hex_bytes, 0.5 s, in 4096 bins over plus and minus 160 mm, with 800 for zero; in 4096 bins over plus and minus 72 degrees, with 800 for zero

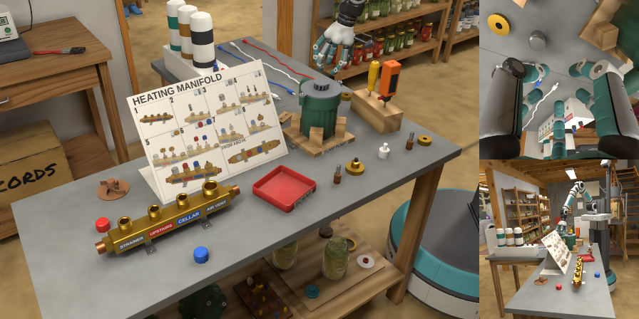R 277 610 1364, -27 96 3, -96 -26 -10, 54, tips 0 -35 147, 34 -10 147, 21 28 147, -20 28 147, -34 -11 147. Base. Camera 783, -2 59 81, 100 4 0

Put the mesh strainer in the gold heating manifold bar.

5CC82094C86B7F59FAA7B800800800800800800800800800800800800800800800800800800
